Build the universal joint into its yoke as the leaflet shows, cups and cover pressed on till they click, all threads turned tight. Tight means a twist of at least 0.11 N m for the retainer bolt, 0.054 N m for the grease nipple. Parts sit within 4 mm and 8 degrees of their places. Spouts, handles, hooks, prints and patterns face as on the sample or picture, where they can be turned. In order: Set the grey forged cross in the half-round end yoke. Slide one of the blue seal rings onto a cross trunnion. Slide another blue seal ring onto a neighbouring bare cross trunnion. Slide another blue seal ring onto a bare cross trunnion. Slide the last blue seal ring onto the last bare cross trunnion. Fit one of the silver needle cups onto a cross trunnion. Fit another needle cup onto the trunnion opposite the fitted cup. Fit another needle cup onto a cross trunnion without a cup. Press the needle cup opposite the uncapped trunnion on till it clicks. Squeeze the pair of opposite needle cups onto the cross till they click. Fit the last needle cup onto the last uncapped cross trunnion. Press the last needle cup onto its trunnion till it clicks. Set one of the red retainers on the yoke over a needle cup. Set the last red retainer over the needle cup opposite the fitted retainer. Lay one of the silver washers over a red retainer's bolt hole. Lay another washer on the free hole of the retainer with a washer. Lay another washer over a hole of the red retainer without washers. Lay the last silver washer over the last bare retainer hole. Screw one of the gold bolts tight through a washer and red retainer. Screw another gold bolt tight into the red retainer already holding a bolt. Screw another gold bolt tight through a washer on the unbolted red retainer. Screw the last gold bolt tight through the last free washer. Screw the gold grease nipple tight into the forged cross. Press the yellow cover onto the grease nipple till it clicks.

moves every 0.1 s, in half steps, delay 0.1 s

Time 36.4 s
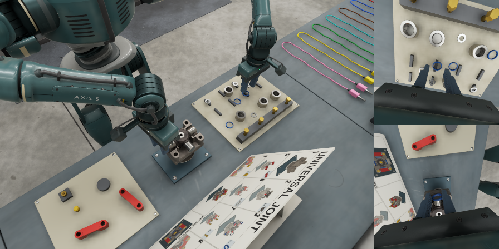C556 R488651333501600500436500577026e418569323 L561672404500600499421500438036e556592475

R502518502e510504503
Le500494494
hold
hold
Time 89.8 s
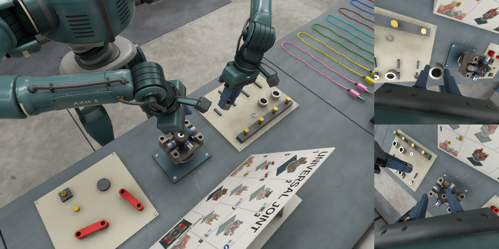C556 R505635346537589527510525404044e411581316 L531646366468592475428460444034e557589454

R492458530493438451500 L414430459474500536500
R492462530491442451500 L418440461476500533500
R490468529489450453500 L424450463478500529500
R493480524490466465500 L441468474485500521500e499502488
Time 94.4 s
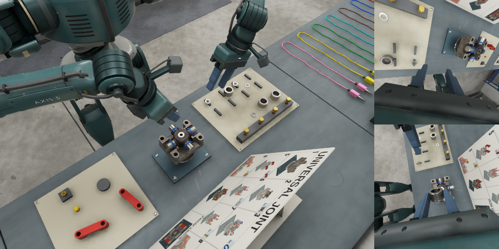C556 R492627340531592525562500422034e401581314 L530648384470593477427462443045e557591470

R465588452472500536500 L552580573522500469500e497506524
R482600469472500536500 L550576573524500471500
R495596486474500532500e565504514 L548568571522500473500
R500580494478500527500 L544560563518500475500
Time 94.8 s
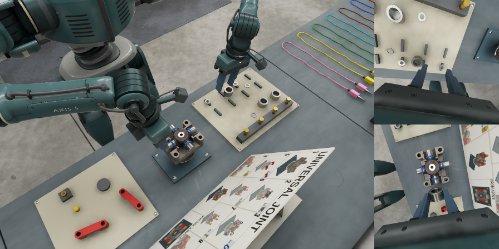C556 R487646332507600506562500422034e410582316 L540664399490599493422488439045e556593475

R504552500487500515500 L533542548513500481500
R504530502 L520524531509500489500
R502510502 L509508515
L502502504502500498500
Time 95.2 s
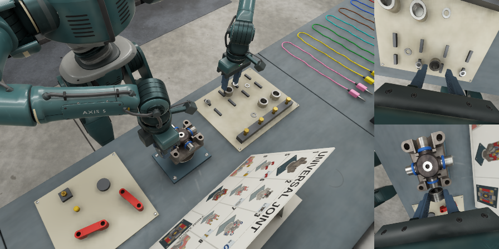C556 R488654332500600500562500422034e415584317 L545670406500600500421499438045e555594478

L500500500
hold
R500500500
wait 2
L500502500
R502500502 L500508500
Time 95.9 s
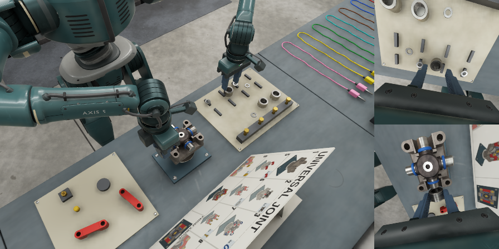C556 R488654333500600500562500422034e415584317 L545670406500600500421500438045e555594478

R504500502500500502500 L500512500
R504502502 L500512500
R504502502 L500510500
R504502504 L500512500
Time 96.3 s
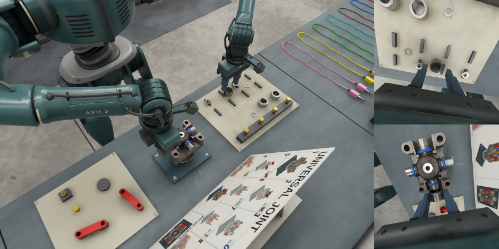C556 R489654333499600500562501422034e416584318 L545672406500600500421500438045e556595477

R504500504498500500500 L500512500
R500500500500500500500 L500500500
L500494500
hold
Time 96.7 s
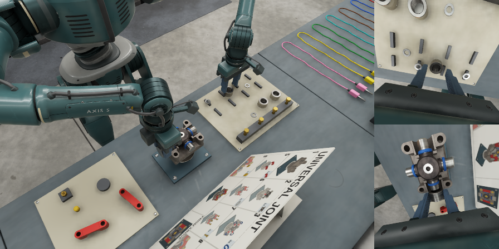C556 R489654333499600500562501422034e417584318 L545673406500600500421500438045e556595477

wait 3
R498502498
R496502498
hold
hold
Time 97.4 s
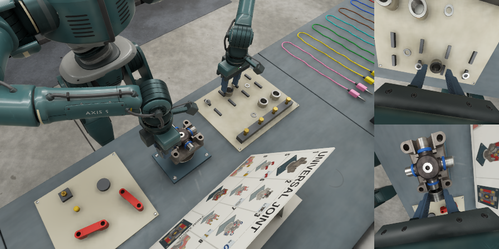C556 R488654333499600500562501422034e416584318 L545673406500600500421500438045e556595477

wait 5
R502498502
R506498504500500498500
R510498507500500496500
R509500509
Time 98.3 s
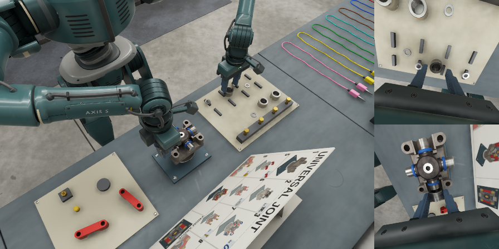C556 R489654333500600500562500421033e416584318 L545673406500600500421500438045e556595477

R500500500500500500500
hold
hold
hold
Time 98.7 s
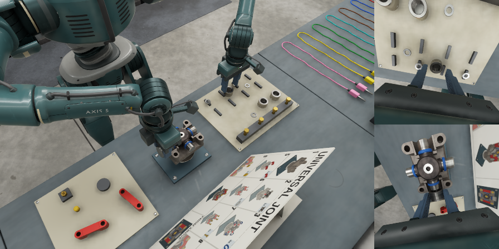C556 R489654333500600500562500421033e416584318 L545673406500600500421500438045e556595477

hold
hold
R498502498500498498500
R496502496
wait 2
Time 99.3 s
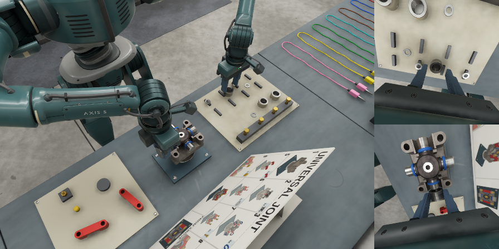C556 R488654333501600500563500422033e415584317 L545673406500600500421500438045e556595477

hold
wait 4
R498498500502502498500
R500496500504502494500
R500494502507500490500
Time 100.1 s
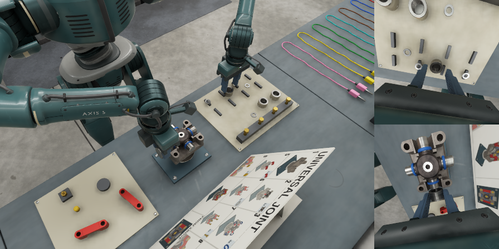C556 R488654333502600501562500421033e414584317 L545673406500600500421500438045e556595477

R500492502509500489500
R502492502509502491500
R504496502506502494500
R504500504
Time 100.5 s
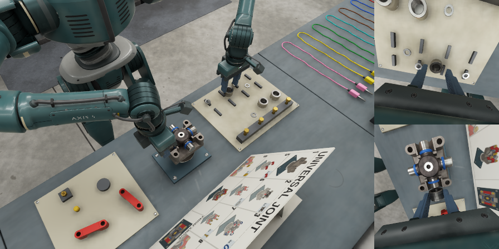C556 R488653333509599507561500421033e410586315 L545673406500600500421500438045e556595477

R502504502
hold
R500504500
hold
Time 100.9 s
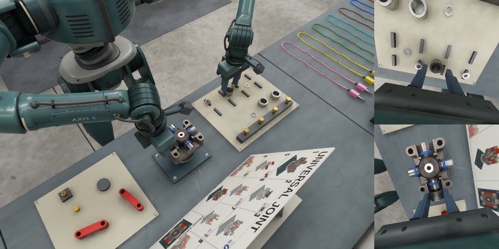C556 R489653333509599507561500421033e411586315 L545673406500600500421500438045e556595477

hold
hold
L500502500
R500500500500498498500 L500508500
L500512500
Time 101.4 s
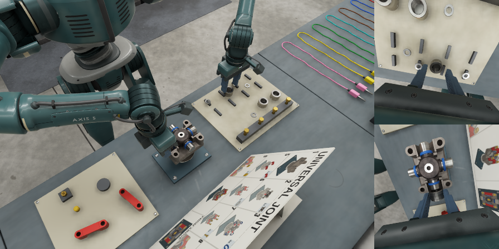C556 R489653333509599507562500421033e410586315 L545674406500600500421500438045e556595477

R502500500 L500512500
L500512502498500500500
R502502500 L502512502
R502502502500498500500 L500512500
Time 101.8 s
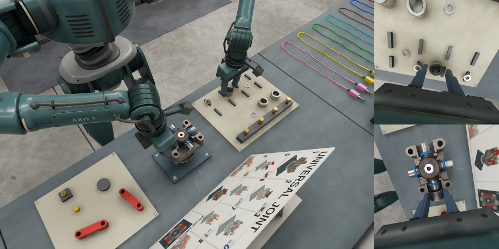C556 R489654333510599507562500421033e411586315 L545676406500600499421499438045e556596477

R504502502 L500512498
R506502504 L500512500
R506500504 L500510502
R508500506 L500508500
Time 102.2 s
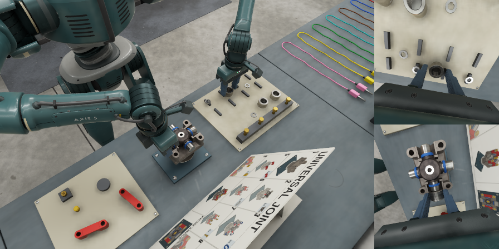C556 R490654334510599507563500422033e412587316 L545679406500600499421499438045e556597476

R510500507
R510500507
R510502507
R510502507
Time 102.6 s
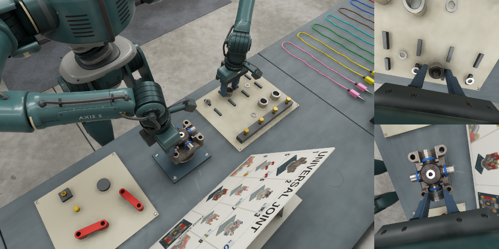C556 R492654336510599507563500422033e414587316 L545679406500600499421499438045e556597476

R510502507
R500500500
hold
hold
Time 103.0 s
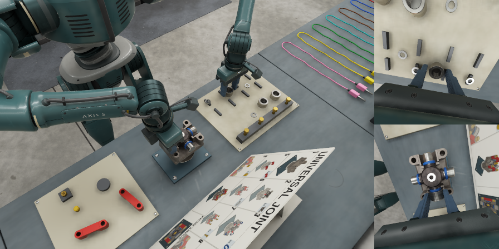C556 R492653336510599507563500422033e414587316 L545679406500600499421499438045e556597476

hold
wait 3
R498500500500502500500
hold
R500500500500502500500
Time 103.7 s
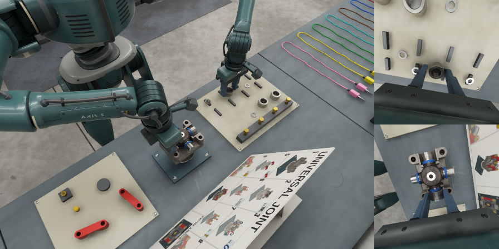C556 R492653336510599507562500422033e414587316 L545679406500600499421499438045e556597476

R502500502
R504500502
R504500504
R504500504
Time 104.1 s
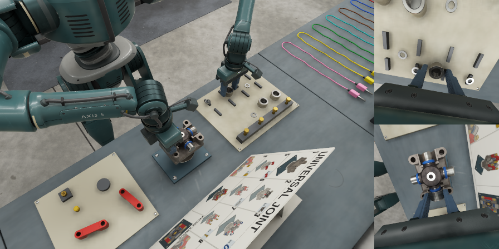C556 R492653336510599507562500421033e414587316 L545679406500600499421499438045e556597476

R504500502
hold
hold
R502500502
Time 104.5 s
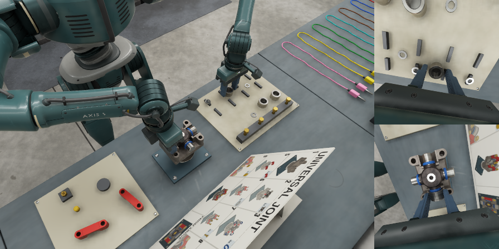C556 R493653336509599507562500421033e415587317 L545679406500600499421499438045e556597476

R502500502500500500510 L500500500500500500483
R502500502500500500509
hold
hold
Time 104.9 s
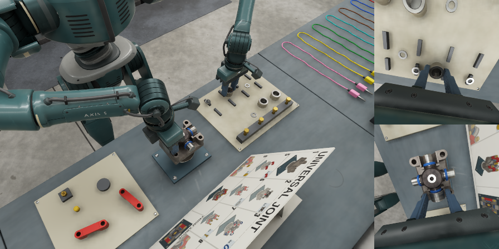C556 R493653337509599507562500421042e415587317 L545679406500600499421499438034e556597476

hold
hold
R500482500 L500488500
R502464502502500498500 L500472500
R509446515513500485500 L500448500
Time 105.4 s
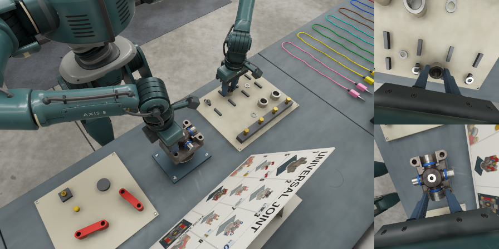C556 R493650337510599508562500421042e414585317 L545677406500600499421500438034e556597477

R516438527524500469500 L496432496500500502500
R524428540533500456500e445510485 L482430475493500510500
R529424550537500452500 L461434449485500519500
R533428554537498452500 L448436431480500527500
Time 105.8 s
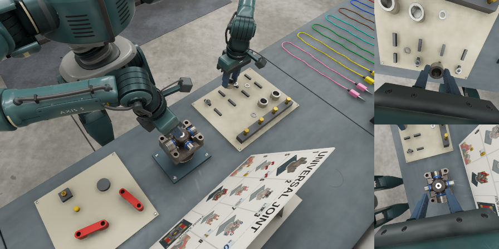C556 R498636345536589528561500421042e404587314 L541663401493600494422491438034e555594478

R531436550533498458500 L445436422478500529500e506486472
R522456537524500469500 L443436420478500529500e506484468
R514474527515500479500 L443436420478500529500e504486462
R507490514509500491500 L443440420478500531500e504490464
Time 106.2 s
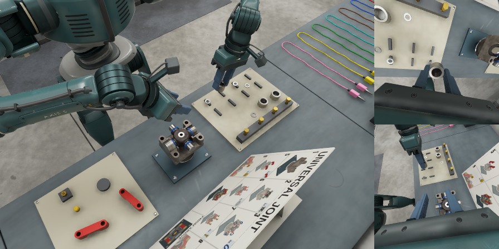C556 R502626353555572543562500421042e399593312 L530649385474594479426466442034e557591470

L441440420478500531500e503496458
L441440418478500529500
L441444418478500529500
L443452422478500527500
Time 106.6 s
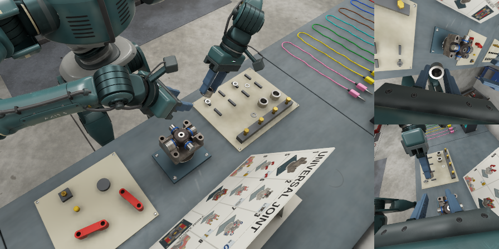C556 R503625354555571544562501421042e399594312 L517637368455582465436443449034e557591461

L448462431480498525500
L463476448487498517500
L476488466491500511500
L489496485
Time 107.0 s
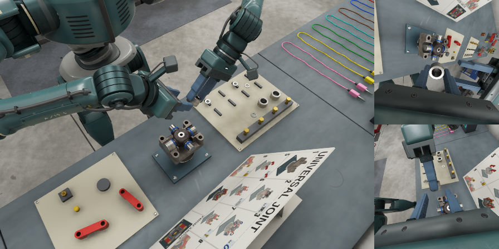C556 R503625353555571544562501421042e399593312 L509631356445571457444430456034e557593453

hold
hold
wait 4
R506506506
R513514511
